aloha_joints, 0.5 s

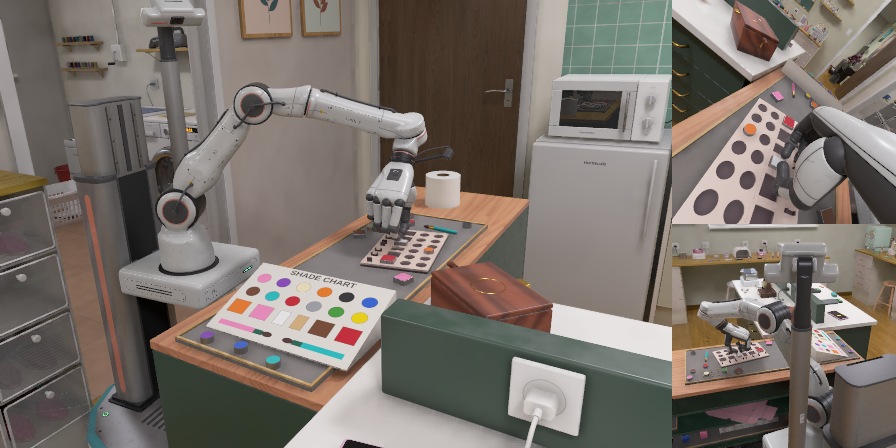R joints -25 34 74 -69 110 86, 653 139 32, 1 0 -100, -1 -100 0, 0, tips 25 52 154, 26 81 157, 9 62 105, -14 57 94, -30 55 85. Torso joints 330. Base. Camera 1099 -1121 535, -42 85 -33, 90 43 -4
[-0.444, 0.589, 1.285, -1.196, 1.926, 1.494, 0.00, 0.025, 0.052, 0.154, 0.026, 0.081, 0.157, 0.009, 0.062, 0.105, -0.014, 0.057, 0.094, -0.030, 0.055, 0.085, 0.330, 0.000, 0.000, 0.000]

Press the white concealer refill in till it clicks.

[-0.443, 0.593, 1.292, -1.189, 1.913, 1.507, 0.00, 0.025, 0.058, 0.155, 0.026, 0.075, 0.157, 0.009, 0.062, 0.105, -0.014, 0.057, 0.094, -0.030, 0.056, 0.085, 0.330, 0.000, 0.000, 0.000]
